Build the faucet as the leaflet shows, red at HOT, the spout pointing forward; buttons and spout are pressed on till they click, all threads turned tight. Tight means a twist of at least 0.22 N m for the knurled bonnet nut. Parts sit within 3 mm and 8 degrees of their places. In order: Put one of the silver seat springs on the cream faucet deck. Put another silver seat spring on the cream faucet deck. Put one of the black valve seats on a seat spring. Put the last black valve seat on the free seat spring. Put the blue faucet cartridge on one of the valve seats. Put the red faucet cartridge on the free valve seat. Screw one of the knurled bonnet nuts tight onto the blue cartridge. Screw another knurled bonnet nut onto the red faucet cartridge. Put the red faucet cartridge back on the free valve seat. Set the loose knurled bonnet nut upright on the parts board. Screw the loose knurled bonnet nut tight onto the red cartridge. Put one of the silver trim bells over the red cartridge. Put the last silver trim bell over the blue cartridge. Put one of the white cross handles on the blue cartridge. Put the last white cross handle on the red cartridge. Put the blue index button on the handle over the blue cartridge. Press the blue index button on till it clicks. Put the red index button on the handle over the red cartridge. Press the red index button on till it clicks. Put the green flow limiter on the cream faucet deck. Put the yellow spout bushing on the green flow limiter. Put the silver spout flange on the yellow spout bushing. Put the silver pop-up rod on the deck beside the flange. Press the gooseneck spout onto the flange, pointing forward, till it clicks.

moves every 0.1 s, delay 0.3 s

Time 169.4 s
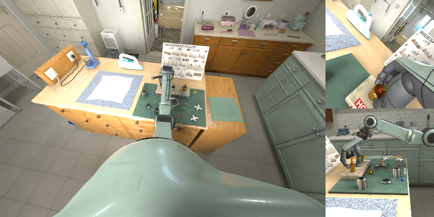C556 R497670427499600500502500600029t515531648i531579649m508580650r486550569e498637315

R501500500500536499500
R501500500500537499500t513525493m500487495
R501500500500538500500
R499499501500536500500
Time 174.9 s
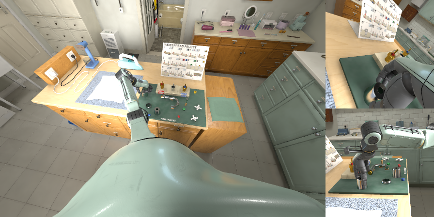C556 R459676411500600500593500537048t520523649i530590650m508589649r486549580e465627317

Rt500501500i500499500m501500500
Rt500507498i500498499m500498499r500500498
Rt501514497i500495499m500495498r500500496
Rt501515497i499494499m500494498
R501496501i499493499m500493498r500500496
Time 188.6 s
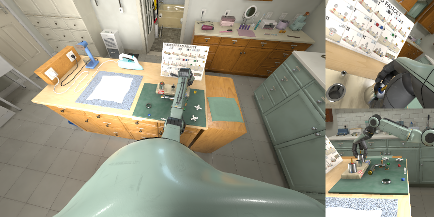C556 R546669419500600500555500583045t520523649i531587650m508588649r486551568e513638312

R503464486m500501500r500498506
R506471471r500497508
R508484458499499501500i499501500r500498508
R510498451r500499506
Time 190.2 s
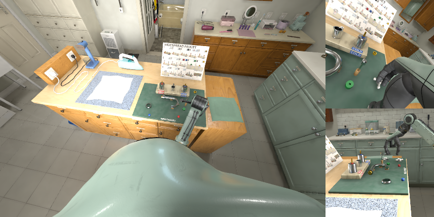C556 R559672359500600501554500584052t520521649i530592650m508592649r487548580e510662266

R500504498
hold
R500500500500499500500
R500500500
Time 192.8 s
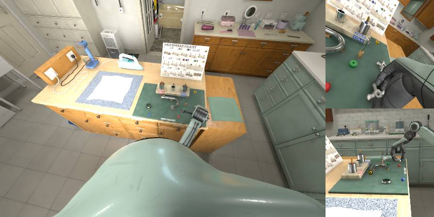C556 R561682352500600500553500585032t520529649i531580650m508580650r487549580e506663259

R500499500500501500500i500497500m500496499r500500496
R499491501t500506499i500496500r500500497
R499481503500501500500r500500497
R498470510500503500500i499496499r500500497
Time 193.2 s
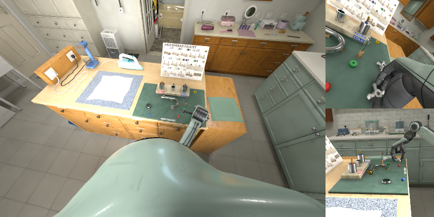C556 R561682352500600500553500585030t520532648i531582650m508579650r487549576e506663259

R497464518500504500500t500507499r500501497
R495463527500505500500t500508499r500501497
R493467535499506500500t501509498i500496499m499496498r500501497
R492472542499506500500t501510498r500501497
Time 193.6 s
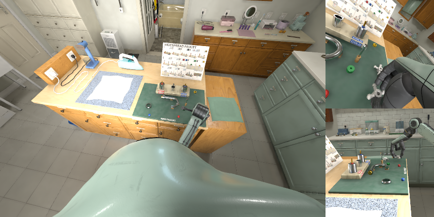C556 R560672355500600500556500583029t520531649i531580650m509579650r487549572e510661268

R492477545500506500500t501511498i500494499m499494499
R491481547500506500500r500501498
R491484548501507500500r500502499
R491488548501507500500
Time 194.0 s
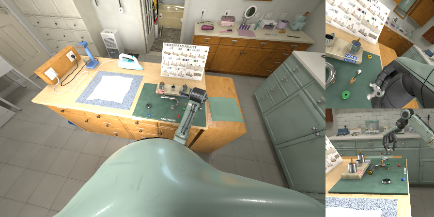C556 R557659371500600499563500577029t520532649i531581650m508579649r487550569e514654286

R491491549501507500500
R490493550501507499500
R491496549501507499500
R492499545501507500500
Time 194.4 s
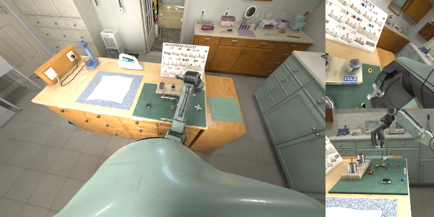C556 R553653392499600499571501570029t520532649i531580650m508578650r487552567e514644304

R493502539501506500500
R495504528501505499500
R497506517501504499500
R498506507501503500500
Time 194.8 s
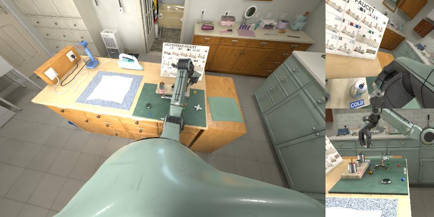C556 R549651413499600499578501562029t520532649i531580650m508578650r487552567e512632318

R500503502501501500500
R501502500
R501501499
hold
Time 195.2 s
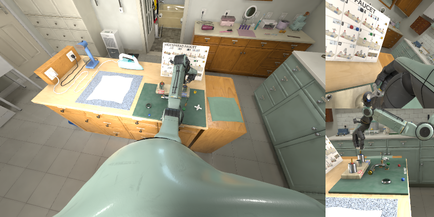C556 R547653420500600499582500557029t520532649i531580650m508578650r487552567e511629321

hold
R500502500500497500500
R500504500500495500500
R501505500
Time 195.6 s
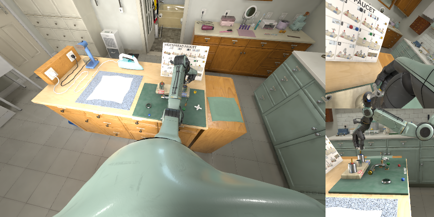C556 R548653420500600500582500558029t520532649i531580650m508578650r487552567e511629321

R500506501
R500509500
R499511500500499500500
R500512500
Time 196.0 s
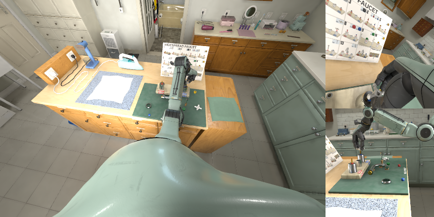C556 R548655420500600500579500561029t520532649i531580650m508578650r487552567e511630320

R500511500
R500508500
R500504500
hold
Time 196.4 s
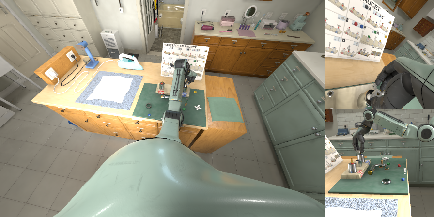C556 R548660420500600500578500562029t520532649i531580650m508578650r487552567e511632318

hold
R500502500t500505499i500497500m500497499
Rt499500500i500499500m500499500
Rt500499500i500501500m500501500
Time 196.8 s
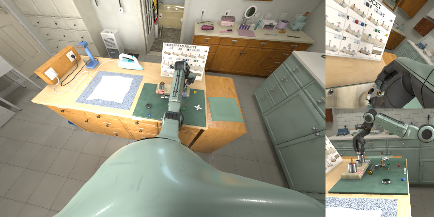C556 R548662420500600500579500562028t520532649i531580650m508578650r487552567e511632318

Rm500501500
Rt500499500i500502500m500502500
R500499499
R500489499500501500500t500496500i500505500m500505500r500500501
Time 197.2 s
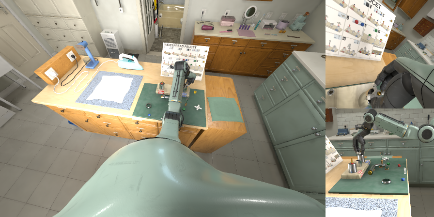C556 R548662420500600500579500562032t520530649i531581650m508579651r487552567e511632318

R502480497t500495499i500505499m500507499r500498505
R507477488500503500500t500497499r500499506
R513482477500505500500t500499500i500501500r500499506
R519496466500507500500r500499506
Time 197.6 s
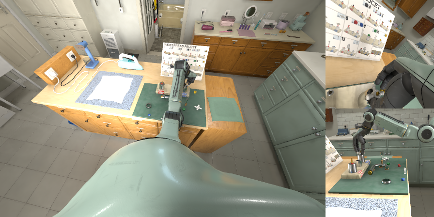C556 R548658419500600500579500561039t519527649i531586650m508584650r487552569e511631319

R524510459500508500500r500498505
R525520457499507500500i500499500m500499500r500498505
R525525457499507500500
R524529459499507500500
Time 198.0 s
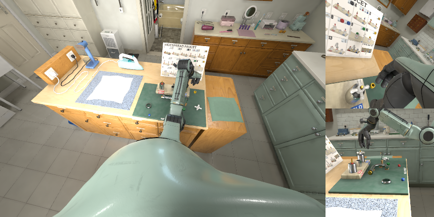C556 R556655406500600501585499553043t519526649i531587650m508587650r487550577e514638312

R523529461499506500500
R521528464499506500500
R518526468500506500500
R512519477500505500500
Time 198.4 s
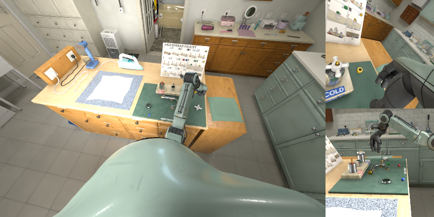C556 R567667388500600500589500545042t519526649i531586650m508586650r487548580e516648298

R507512486499504500500
R504507494
R501505498
R500502500
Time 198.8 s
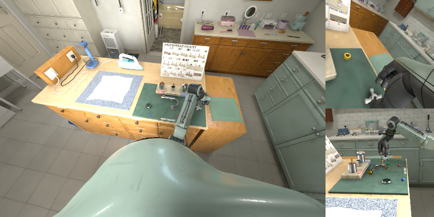C556 R572675377499600500593500538042t519526649i531586650m508586650r487548580e515653289

hold
hold
R500505501
R500511501
R500513500
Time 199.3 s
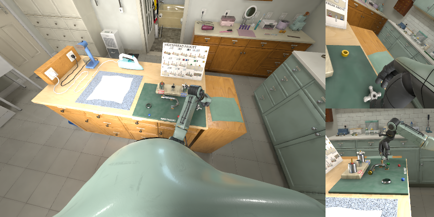C556 R573677377500600500593500537042t519526649i531586650m508586650r487548580e515653288

R500511500
R500506499
hold
R500500500
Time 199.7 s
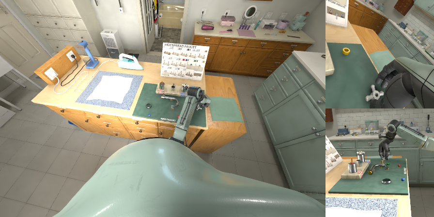C556 R573681377500600500593501537042t519526649i531586650m508586650r487548580e515654287

hold
Rt500503500i500498500m500499500
Rt500506500i500495500m500495500
Rt500506500i500495500
Rt500506500i500495500m500495500
Rt500505500i500495500m500495500
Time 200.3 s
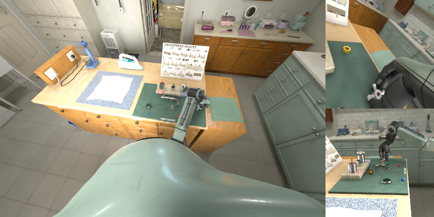C556 R573682377500600500593500537038t520528649i531584650m508585650r487548580e515654287

Rt500500499i500499500m500499500
Rt500505498i500498499m500499499
Rt501509498i499497499m500498499r500500497
R499499500t501512498i499495499m500496499r500500496
R499491500i499495499m500495499
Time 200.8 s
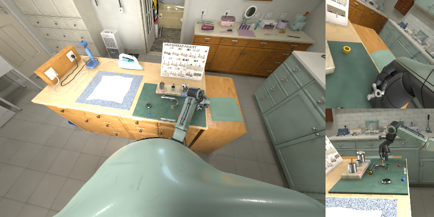C556 R573682377500600500593500537031t519530649i531581650m508580650r487548580e515654287

R498481501i499494499r500500497
R494469504500499500500m499494498r500500497
R488461509500498500500r500500497
R480459514500497500500r500501497
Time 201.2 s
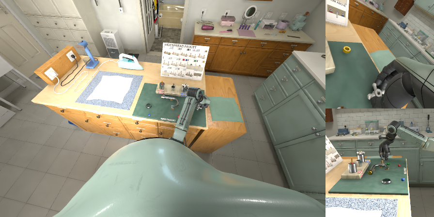C556 R573680377500600500593500537029t520533649i531581650m508581650r487548576e515653288

R473462519500497500500i500494498m500495498r500501497
R468468523500497500500
R464474525500497500500r500501497
R461479527499497500500
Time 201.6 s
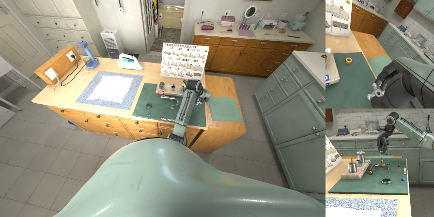C556 R566663381500600500592500540029t520533649i530581650m508580650r487549572e514649297

R460483528499497500500
R459488529500497501500r500501498
R459491529500497501500
R458494529500496500500
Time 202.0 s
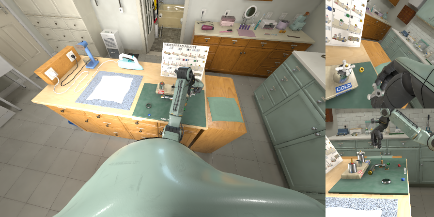C556 R550652393500600500590500544029t520533649i531580650m508580650r487550569e509642307

R458496529501496500500
R458498529501497500500
R458499529501497500500
R457502530500496501500
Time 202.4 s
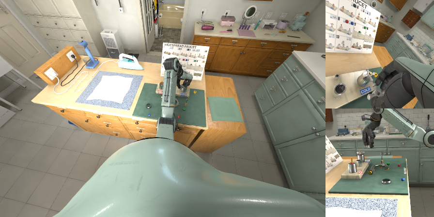C556 R531649406500600499587500549029t520533649i531580650m508580650r487551567e500636315

R458504529500496501500
R462505526501497500500
R467506523501497500500
R477507517501497500500
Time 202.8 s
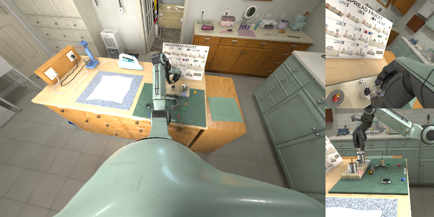C556 R512649419500600499585501553029t520533649i531580650m508580650r487551567e491628323

R486507510501497501500
R494505504
R499503501
hold
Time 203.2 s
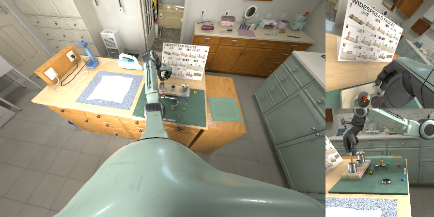C556 R500652428501600499582500557029t520533649i531580650m508580650r487551567e486623326

hold
hold
R500503500
R500505500
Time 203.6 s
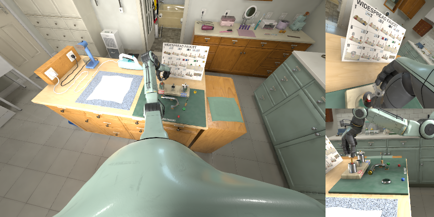C556 R498653428500600500582500558029t520533649i531580650m508580650r487551567e486623326

R500505499
R500505500
R500508500
R500511500
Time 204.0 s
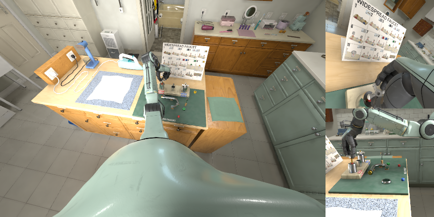C556 R498655428500600500582500558029t520533649i531580650m508580650r487551567e486624326

R500512500
R500511500
R500508500
R500505500
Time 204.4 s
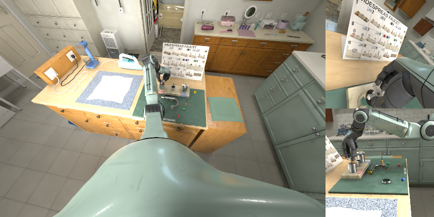C556 R498659428500600500582500558029t520533649i531580650m508580650r487551567e486625325

hold
hold
hold
R500501500t500505499i500498500m500498500
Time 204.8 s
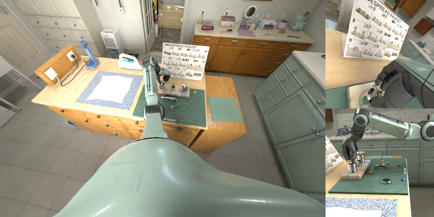C556 R498662428500600500582500558029t519532649i531580650m508580650r487551567e486625324

Rt501500500i500499500m500499500
Rt500499500i500501500m500501500
hold
Rt500499500i500501500m500502500
R500498500i500502500
R499490499t500497500i500504500m500504500
R498481496500499500500t500497500m500503500
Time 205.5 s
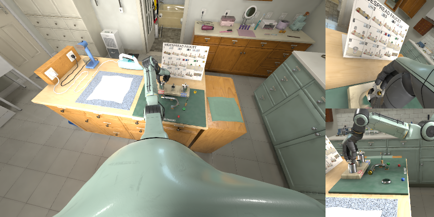C556 R498662428500600500582500558032t519530649i531582650m508581650r487551567e486626324

R494478485500496500500i500502500m500502500r500498504
R490480473500494500500i500499500r500497507
R486489462500494499500i500499500r500498509
R483499456500494499500r500499507
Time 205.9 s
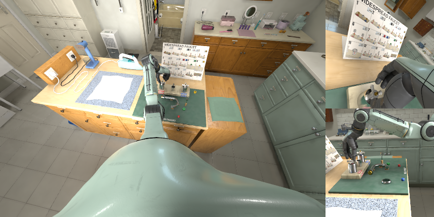C556 R497655425500600500580500560039t519528649i531585650m508585650r487551568e486627323

R482508453499493500500r500500505
R482512452499493500500r500500503
R482516452499494500500r500500502
R482518452498494500500
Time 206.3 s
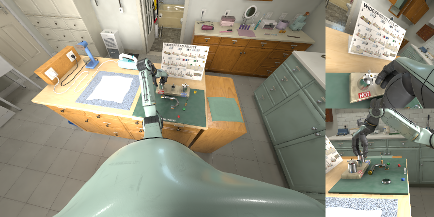C556 R490653407500600501574499568038t519527649i531584650m508585650r487548577e484640310

R481520453498494500500
R482521453499494501500
R483522454499494501500
R483524455499494500500
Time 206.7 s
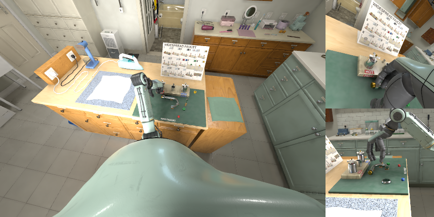C556 R482661386501600501567499574038t519527649i531584650m508585650r487548579e484652292

R484524459499494500500
R486523463499494500500
R490519473499495500500
R494515484499496501500
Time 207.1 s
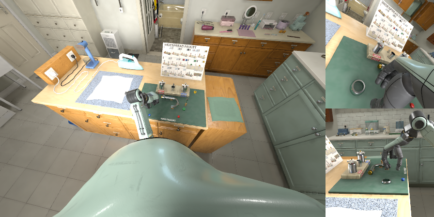C556 R475671367500600501560499580038t519527649i531584650m508585650r487548579e486661272

R497510493
R499505498500499500500
R500502500
R500501500
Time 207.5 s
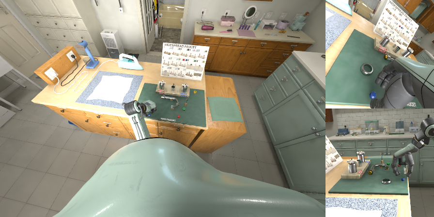C556 R472677358500600500555500583038t519527649i531584650m508585650r487548579e489663262

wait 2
R500501500t500504500i500498500m500497500
Rt500506500i500495500m500495500
R500502500t500506500m500495500
R500502500t500504500i500495500m500496500
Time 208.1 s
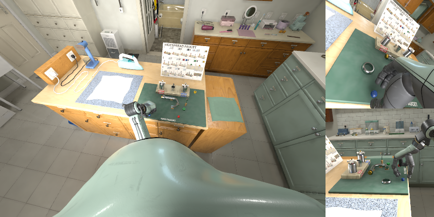C556 R472678358500600500555500584038t519527649i531584650m508585650r487548579e489663262

R500505500t501510497i499496499m500495498r500500499
R500508500t500501500i500499500m500499500r500500501
R500509500
R500508500i501500501m500501501r500500501
